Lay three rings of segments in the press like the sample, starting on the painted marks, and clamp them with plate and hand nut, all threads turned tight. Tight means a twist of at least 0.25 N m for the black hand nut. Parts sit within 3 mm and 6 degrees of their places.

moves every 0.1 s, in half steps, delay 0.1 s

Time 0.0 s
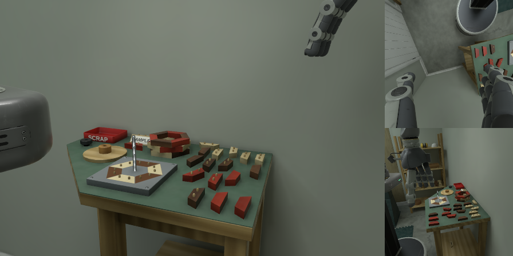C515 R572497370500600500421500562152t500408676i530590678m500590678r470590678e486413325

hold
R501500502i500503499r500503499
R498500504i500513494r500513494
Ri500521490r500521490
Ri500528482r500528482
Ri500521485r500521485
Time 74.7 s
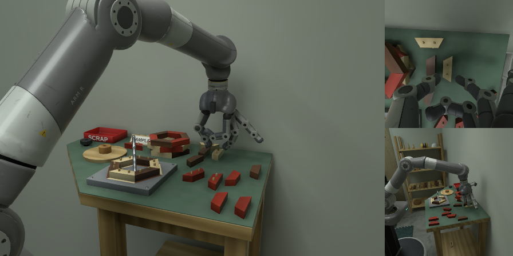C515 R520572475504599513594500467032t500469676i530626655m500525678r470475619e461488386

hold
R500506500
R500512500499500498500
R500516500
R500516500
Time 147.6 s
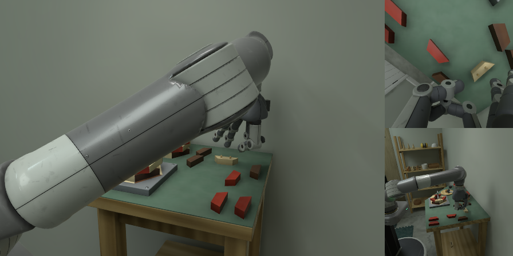C515 R537570446500600500463499593064t500519654i530626655m500606671r470475619e507513352

hold
hold
Rt500483513m500489506
Rt500480515m500493503
Rt500479515m500486507
Rt500480511m500485506
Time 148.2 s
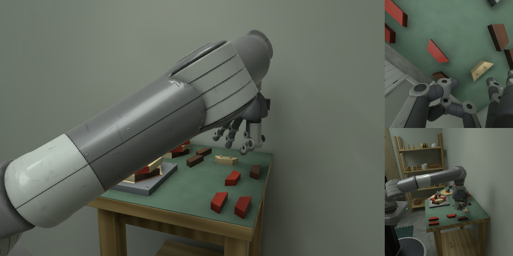C515 R537570446500600500463500593069t500506664i530626655m500598675r470475619e506513352

Rt500481508m500485506
Rt500483505m500485505
Rt500484504m500485505
Rt500484503m500485504
Rt500484502m500485503
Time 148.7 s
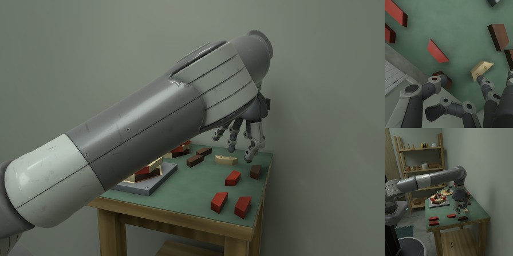C515 R537570446500600500463500593072t500482674i530626655m500577683r470475619e506513352

Rt500487501m500485503
Rm500485502
Rm500485502
R498500501m500485501
R497500508498506501500m500485500
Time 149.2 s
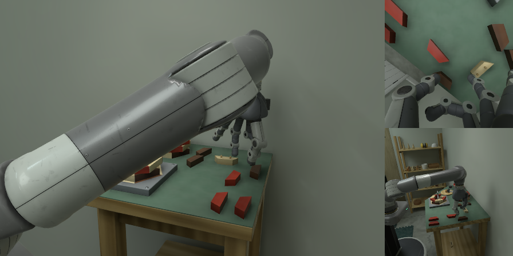C515 R537570446500600500463500593064t500468676i530626655m500555687r470475619e506513352

R493500519497518505500m500488500e499512530
R486500542496540514500m500491499e498524558
R480502562497558524500m500493499
R475504572500566527500m500495499
R474506568501564526500m500495499
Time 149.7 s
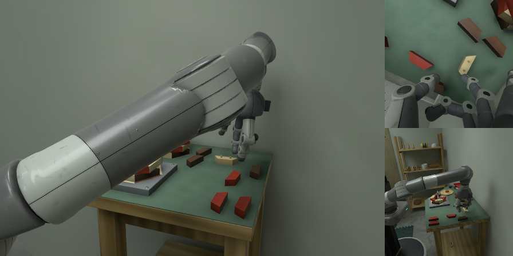C515 R533570456486599500497499600049t500467676i530626655m500539686r470475619e505517364

R483508544502546517500m500495498
R493508525502526509500
R496502511502510506500m500496498
R497500503501502502500m500496498
Rm500496498
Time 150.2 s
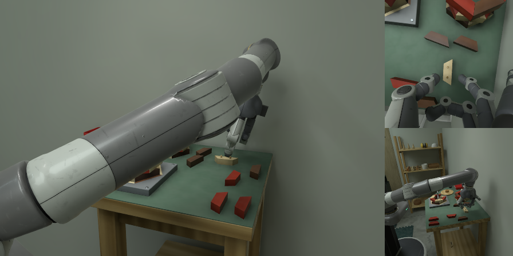C515 R529571466475597507527500596042t500467676i530626655m500533683r470475619e504523374

Rm500496498
Rm500496498
R503508500501500502500m500496498
R504516499m500496498
R504522499m500496498e512518492
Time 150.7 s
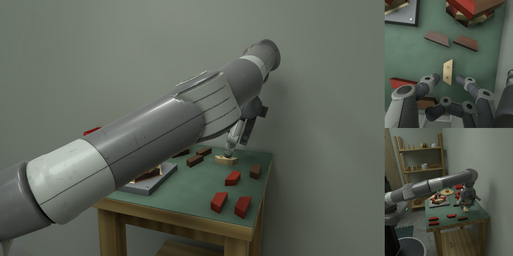C515 R530573465475597507527500596036t500467676i530626655m500526680r470475619e505524373

R500524500m500497498
R500522500
R500518500
R500512500
hold
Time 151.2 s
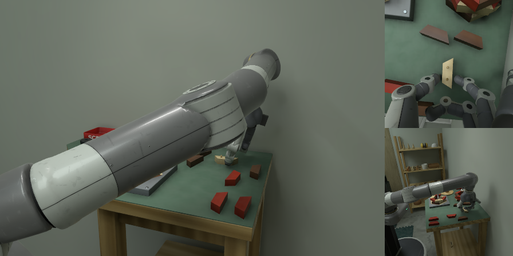C515 R530578465475597507527500596032t500467676i530626655m500523678r470475619e507527371

hold
hold
Rt500506500m500488496
hold
Rm500488497
Rt500504500m500490497
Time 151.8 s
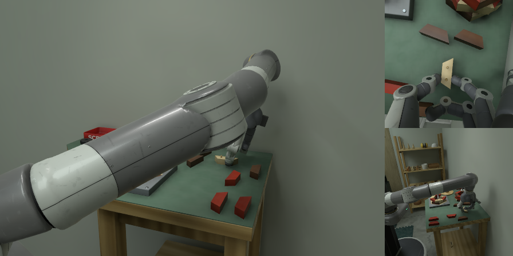C515 R530579465475597507527500596021t500470676i530626655m500515676r470475619e508528371

Rt500506499m500490497
Rt500509499
Rt500512498
Rt500514497
Rt500515496
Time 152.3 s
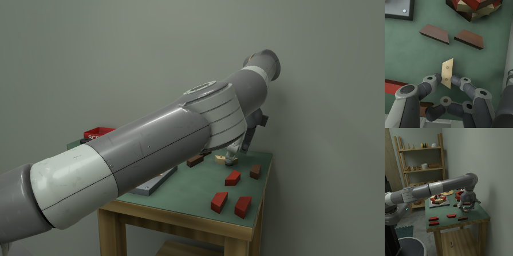C515 R530579465475597507527500596019t500472677i530626655m500514676r470475619e507528371

R500502500t500514495
hold
hold
R500486500
R497466500
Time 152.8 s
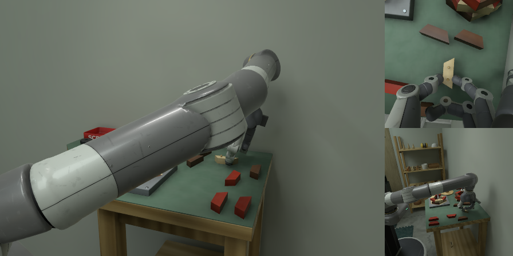C515 R530578465475597507527500596018t500476676i530626655m500518677r470475619e508528371

R487438498500498500500
R472422495500494500500
R440426492500486500500e482460492
R409448487500480500500e495466476
R392474483499478498500e502474463
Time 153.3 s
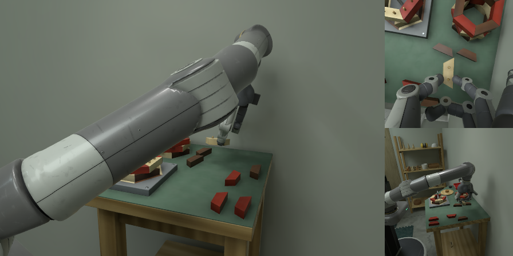C515 R520562464475597506520499598018t500476675i530626655m500518678r470475619e503519371

R385492481498476501500
R384500482498476501500
R384502482498476501500e503494482
R382500481500476503500e504500489
R386500483500476503500e500500497
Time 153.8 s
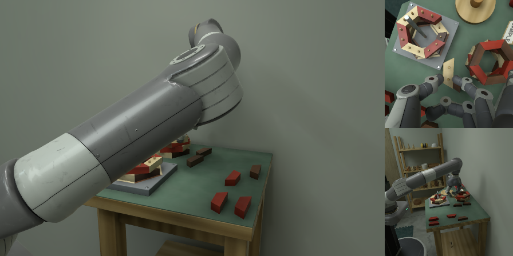C515 R488560459475597499497500600018t500476675i530626655m500518678r470475619e504514363

R389504483500476503500e500502506
R397510486498478501500e499506511
R430514490500486500500
R461512495501492502500
R485506498500496503500
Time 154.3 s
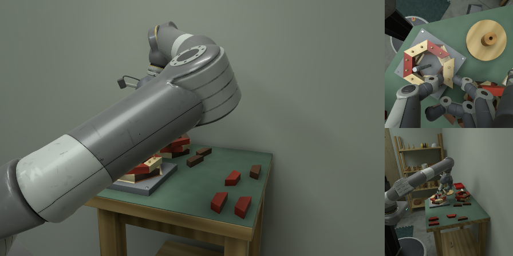C515 R463562455476597495479500598018t500476675i530626655m500518678r470475619e503514364

hold
hold
hold
R499508498501504502500
R497514497501508502500
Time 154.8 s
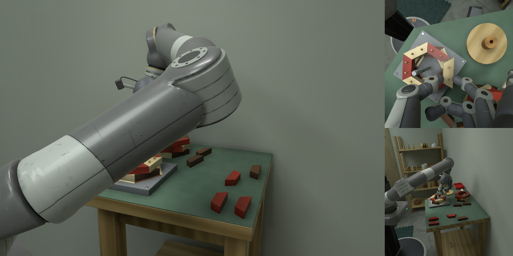C515 R462563455475597494479500598018t500476675i530626655m500518678r470475619e504515365

R500518494
R500518494
R501514492
R502508490
R502506493
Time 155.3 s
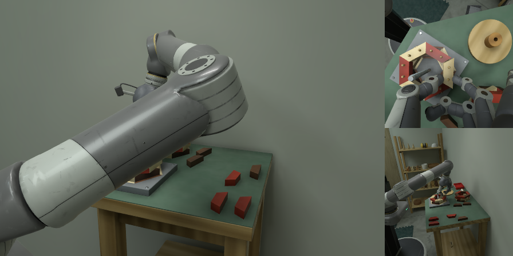C515 R462567453474597496482500598018t500476675i530626655m500518678r470475619e506517363

R500506497
R500506500
R500508500
R500508500
R500508500
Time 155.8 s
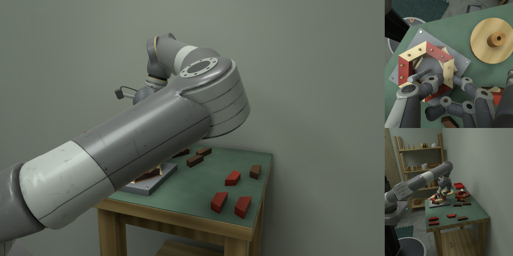C515 R462569452474596496482500598018t500476675i530626655m500518678r470475619e507518362

hold
hold
Rt500490500m500505500
Rt500487500m500507500
Rt500488499m500507499
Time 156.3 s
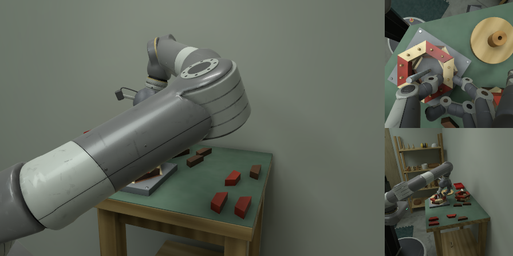C515 R462569452474596496482499598022t500474675i530626655m500519677r470475619e507519362

Rt500490499m500505500
Rt500498500m500501500
Rt500502501m500498501
Rt500504501
hold
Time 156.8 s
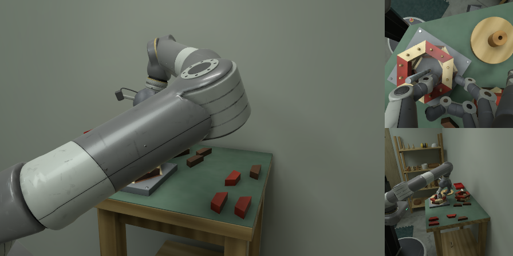C515 R462570452474596496482500598036t500465675i530626655m500524678r470475619e507519362

hold
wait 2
R500484500e497496503
R502468499499502498500e491486502
R510456496499508498500e489476494
R527452495500520500500e493476480
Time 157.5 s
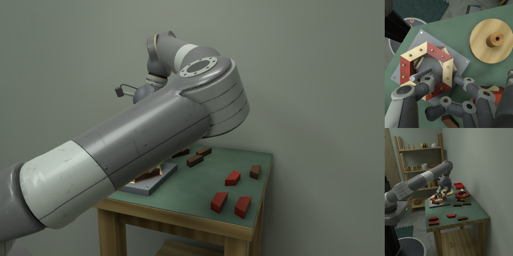C515 R462566452474597495482500598032t500467676i530626655m500523678r470475619e506517362

R563466490500544500500e507492457
R593488485500568500500e521508436
R612498482500580500500e523514426
R616498481500584500500e519514428
R616500481500586500500e514510434
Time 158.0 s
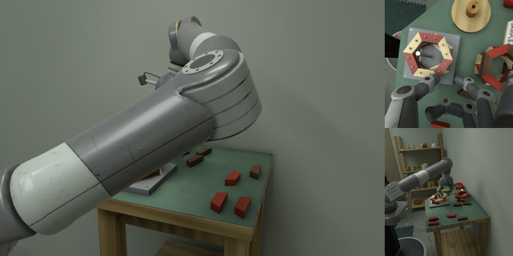C515 R482559450475597508530500595032t500467676i530626655m500523678r470475619e509516349

R617500482502586499500e510508441
R617500482500586497500e505506451
R617500482499586498500e501502462
R615502482500586500500e499500469
R613510483502586499500e500502479
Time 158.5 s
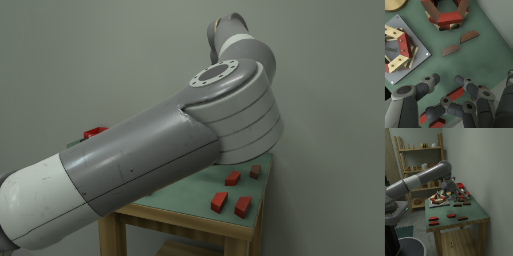C515 R515559445489597523591500542032t500467676i530626655m500523678r470475619e511518334

R609532484500582497500e505512485
R601552488500574497500e510520494
R573552492500554497500e510522496
R539540495499530498500
R514520498499512498500
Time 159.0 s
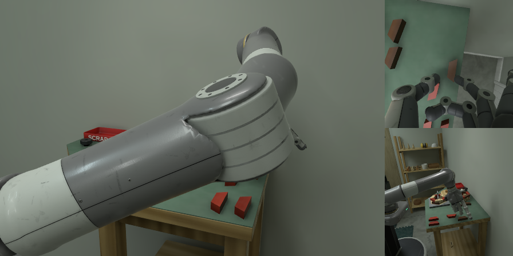C515 R543568441507597525596500472032t500467676i530626655m500523678r470475619e513522330

hold
hold
hold
R498510501
R498522501502500499500
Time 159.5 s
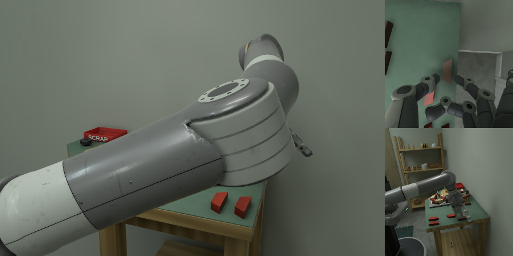C515 R545571441509597524594500467032t500467676i530626655m500523678r470475619e513523331

R500528500
R500526500
R498522501
R498518501
R500512500
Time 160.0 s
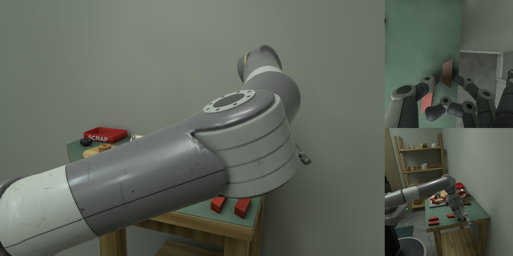C515 R545577441509596525594499467032t500467676i530626655m500523678r470475619e515526329

hold
hold
hold
Rt500506500m500488496
hold
Rm500488497
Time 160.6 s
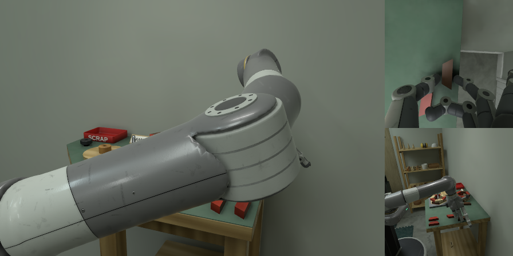C515 R545579441509596525594499467025t500469676i530626655m500518677r470475619e515527329

Rt500504500m500490497
Rt500506500m500490497
Rt500508500
Rt500511499
R500502500t500513498
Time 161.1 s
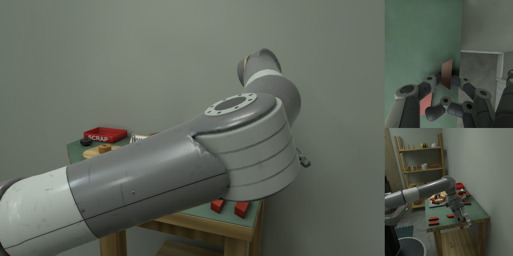C515 R544579441509596525594499467019t500471677i530626655m500514676r470475619e515527329

Rt500514496
Rt500514494
hold
hold
R500486500e501502502
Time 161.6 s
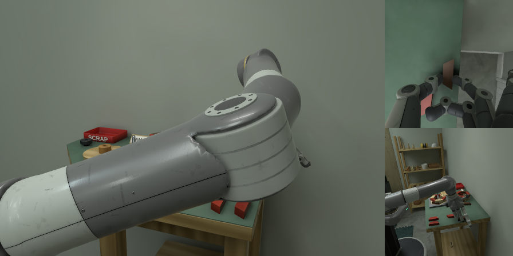C515 R544579441509596525594499467018t500476676i530626655m500517677r470475619e515527329

R499466498501500502500e497490503
R489438499500496503500e487468506
R472416498500494500500e481454506
R439420497500486500500e479456494
R410438494500478500500e482466486
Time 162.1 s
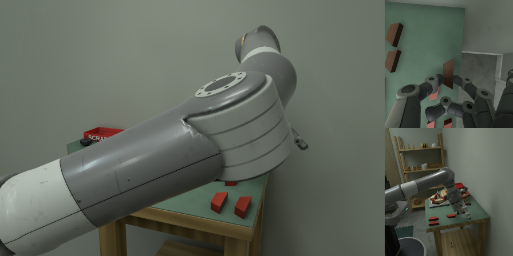C515 R540564441508596525596500471018t500477675i530626655m500518678r470475619e513521330

R393466493500476500500e489480481
R386490491498474501500e494492481
R383500491498472501500e498500486
R383502494498472501500e501502492
R381500492498474501500e502502499
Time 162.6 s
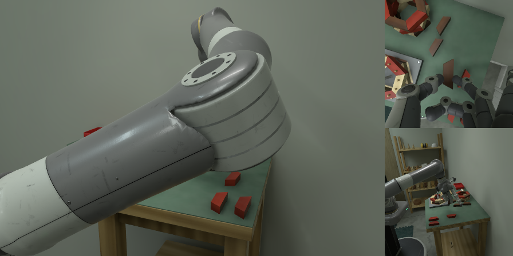C515 R509558439502596526600499495018t500477675i530626655m500518678r470475619e510516325

R384500492500474503500e501502504
R390502493500474503500e504504510
R398502493498476501500e503504516
R429500495498482501500
R460500497500490503500
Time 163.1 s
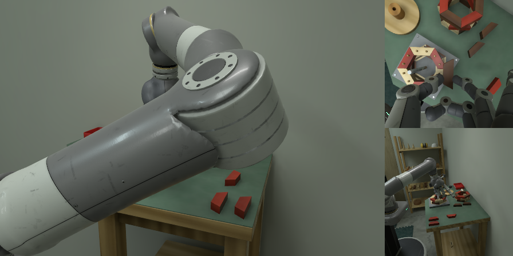C515 R480558436496597525598499518018t500477675i530626655m500518678r470475619e510516327

R485500498
hold
hold
R501500502
hold
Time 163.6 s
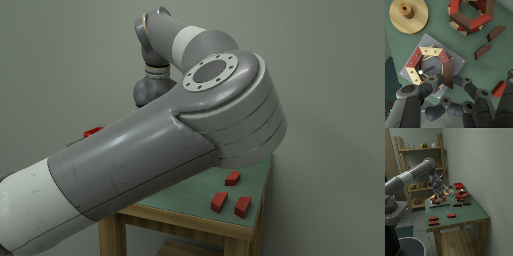C515 R476558436494597525598500521018t500477675i530626655m500518678r470475619e510516328

hold
R497510503500504500500
R495520504502508499500
R494524502
R496520498500502500500
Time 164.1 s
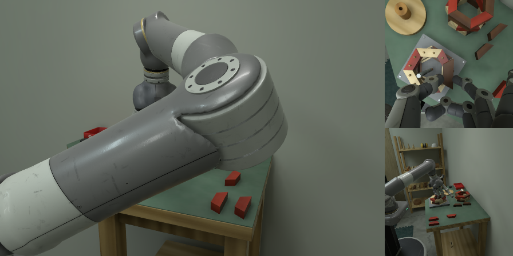C515 R476561437496597526598500517018t500477675i530626655m500518678r470475619e510517328

R499516498
R500514500
R500512500
R500508500
R500504500
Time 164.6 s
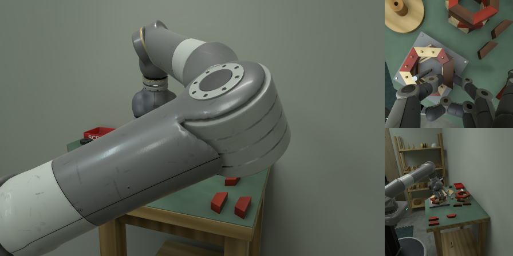C515 R475565437496597526599500517018t500477675i530626655m500518678r470475619e511519328

hold
hold
Rt500486500m500507500
Rt500487499
Rm500507499
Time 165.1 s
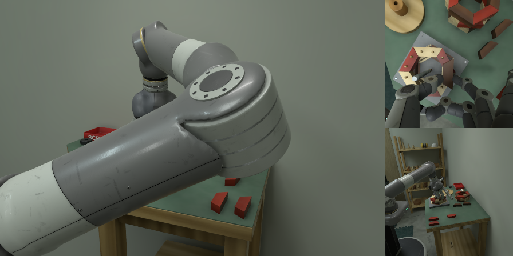C515 R475565437496597526599500517023t500473675i530626655m500520677r470475619e511519328

Rt500493500m500504500
Rt500500501m500500501
Rt500502501m500498501
Rt500503501
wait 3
R500484500
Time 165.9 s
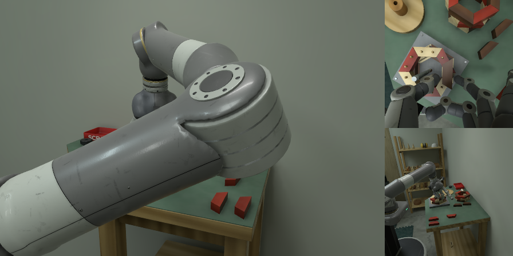C515 R475565437496597526599500517033t500467675i530626655m500523678r470475619e511519328

R500468500e494486505
R500454500499502498500e490478506
R505450506496504498500
R524464530486518499500
R546488553475534498500
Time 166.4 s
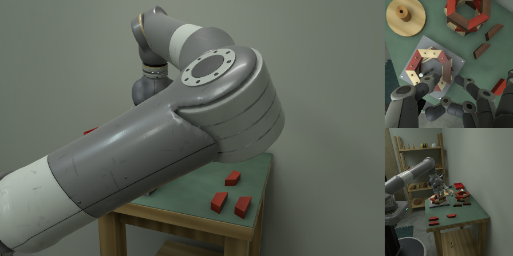C515 R476556437497597525599500515033t500467675i530626655m500523678r470475619e509514330

R557506565470544499500e462452602
R560514565470546502500e466474613
R562520565469546504500e464488619
R557532559471542504500
R550542554476536505500
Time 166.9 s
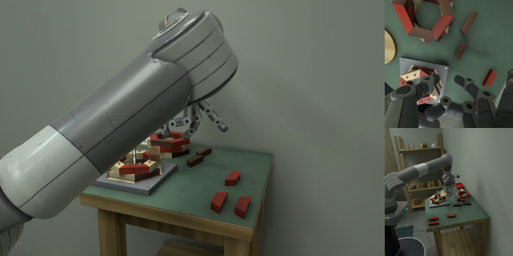C515 R491557453498600497597501476033t500467675i530626655m500523678r470475619e499504357

R551550549480534507500
R545550546483532507500
R535544533486524505500
R521532521490516504500
R509518511
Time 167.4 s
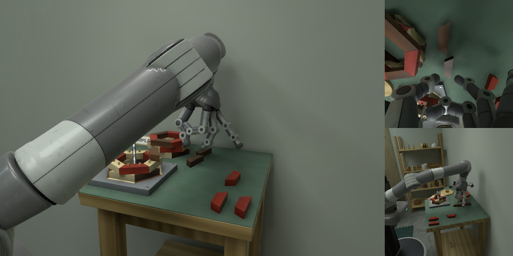C515 R503569465488597479585500447033t500467675i530626655m500523678r470475619e492512383

hold
hold
hold
R502508499
R502516499e513514494
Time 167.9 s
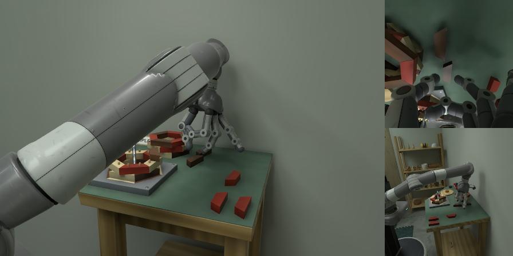C515 R504571467486597478583499445033t500467675i530626655m500523678r470475619e491515386

R502522499501500502500
R500526500
R500522500
R500518500
R500510500
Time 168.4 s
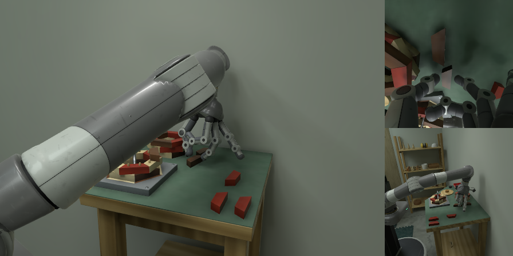C515 R504577467486597479583500445033t500467675i530626655m500523678r470475619e495518385

R500504500
R500502500
hold
hold
hold
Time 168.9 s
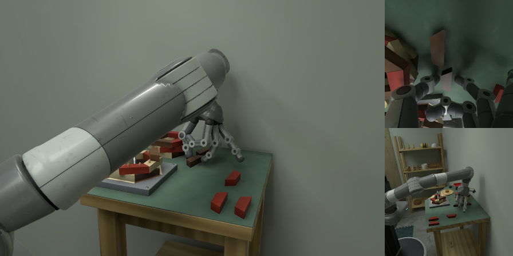C515 R505579467486597479583500445033t500467675i530626655m500523678r470475619e495519385

Rt500506501m500488497
hold
Rm500488497
Rt500504500m500489497
Rt500506499m500488496
Rt500509498
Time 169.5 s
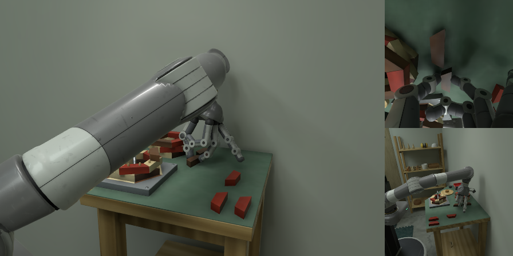C515 R505579467486597479583500445020t500470677i530626655m500513676r470475619e495519385

Rt500512497
Rt500514495
Rt500516494
Rt500516494m500489495
hold
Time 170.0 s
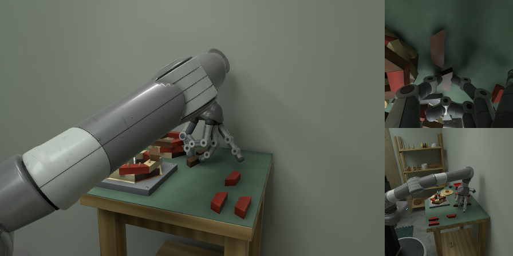C515 R505579467486597479583500445018t500474676i530626655m500515677r470475619e495519385

hold
R500486500
R500466497499502498500
R497436487500506497500
R489412472500514500500
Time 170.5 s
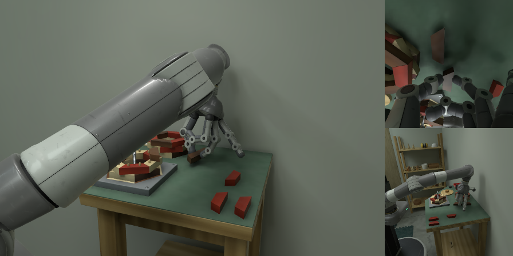C515 R505574466486597478583499444018t500476675i530626655m500517677r470475619e494517385

R480408441500532500500e506448431
R469422413500550500500e529452390
R462452405500556500500e534468378
R453480413500554503500e535486382
R446496423500554503500e523488387
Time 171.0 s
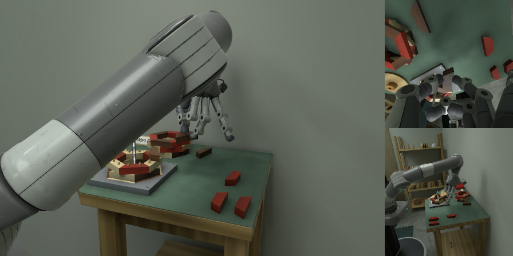C515 R497555447480597486555500417018t500476675i530626655m500518677r470475619e497504363

R438498426500556503500e499470392
R427498431500558503500e473452396
R413500438500560503500e447436397
R406504444500562503500e433436405
R401508454500560503500e418434418
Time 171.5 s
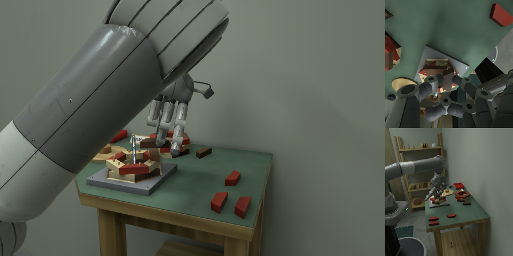C515 R477554429476597500503500400018t500476675i530626655m500518677r470475619e493494333

R412514466500552503500e419444438
R436516479500534503500e436460463
R465514491500518503500e456474483
R487508498e479488494
hold
